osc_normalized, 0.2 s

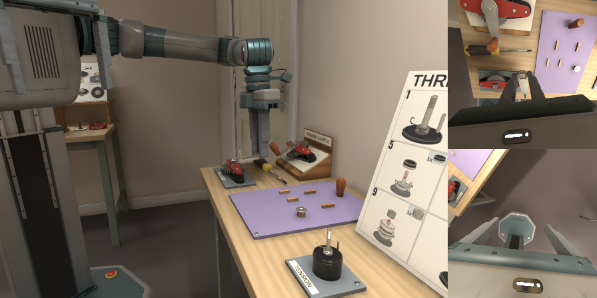R 442 -23 286, 0 0 -100, 0 -100 0, 128. L 566 390 87, 6 -3 -100, 91 -40 6, 29. Base. Camera 958 -208 289, -64 73 -26, 76 65 -4

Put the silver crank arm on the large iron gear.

[0.000, 0.000, 0.000, 0.000, 0.000, 0.000, -1.00, -0.287, 0.018, -0.003, 0.029, 0.041, -0.144, 0.71, 0.000, 0.000, 0.000]
